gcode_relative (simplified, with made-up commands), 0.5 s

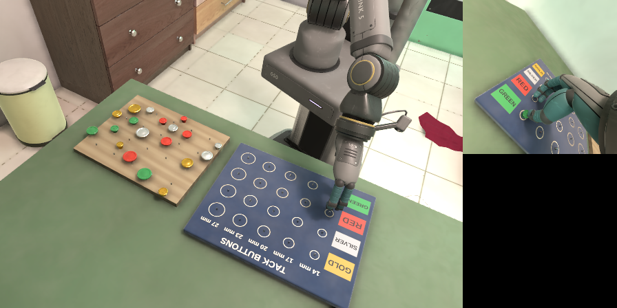R 453 355 37, 2 2 -100, 89 46 3, 26, tips 12 21 104, 20 59 105, 6 59 106. Base. Camera 863 470 553, -48 -45 -75, -74 66 7

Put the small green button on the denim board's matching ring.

G91 G1 X16.0 Y-27.1 Z32.4 A-0.2 B0.2 C-3.0 S23.9
M100 (thumb) -1.2 2.4 -1.6
M100 (index) -0.2 -2.4 0.0
M100 (middle) 0.0 -1.6 0.3
